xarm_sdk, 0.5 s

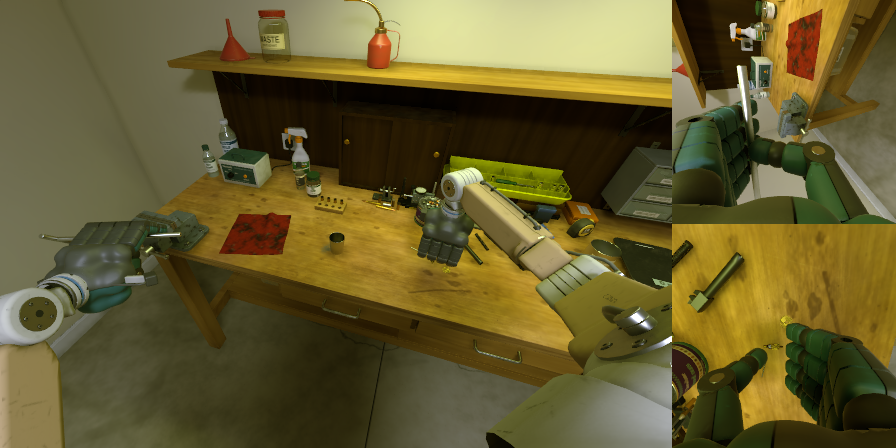R 482 -603 64, 7 -8 -99, -61 79 -10, 26, tips 0 -39 184, 43 13 184, 14 13 184, -14 13 184, -43 13 184. L 670 138 249, 81 -36 -46, -42 19 -89, 0, tips 0 -29 148, 43 -48 185, 14 -48 185, -14 -48 185, -43 -48 185. Camera 94 -44 694, 67 -35 -65, -46 -89 0
right.set_servo_cartesian([482.2, -603.2, 64.5, -174.0, 0.2, -142.2])
right.set_gripper_position(143)
right.move_thumb(0.0, -39.0, 184.2)
right.move_index(42.7, 13.2, 183.6)
right.move_middle(14.2, 13.2, 183.6)
right.move_ring(-14.2, 13.2, 183.6)
right.move_little(-42.7, 13.2, 183.6)
left.set_servo_cartesian([669.5, 137.7, 249.3, -117.2, 0.3, -113.9])
left.set_gripper_position(0)
left.move_thumb(0.0, -28.7, 148.3)
left.move_index(42.7, -47.7, 185.3)
left.move_middle(14.2, -47.7, 185.3)
left.move_ring(-14.2, -47.7, 185.3)
left.move_little(-42.7, -47.7, 185.3)

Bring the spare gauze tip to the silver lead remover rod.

right.set_servo_cartesian([481.8, -603.3, 64.2, -174.0, 0.2, -142.3])
right.set_gripper_position(307)
right.move_thumb(0.0, -70.7, 180.6)
right.move_index(42.7, 13.1, 183.6)
right.move_middle(14.2, 13.1, 183.6)
right.move_ring(-14.2, 13.1, 183.6)
right.move_little(-42.7, 13.1, 183.6)
left.set_servo_cartesian([669.4, 137.9, 249.5, -117.2, 0.2, -113.9])
left.move_thumb(0.0, -34.1, 145.5)
left.move_index(42.7, -36.7, 184.0)
left.move_middle(14.2, -36.7, 184.0)
left.move_ring(-14.2, -36.7, 184.0)
left.move_little(-42.7, -36.7, 184.0)
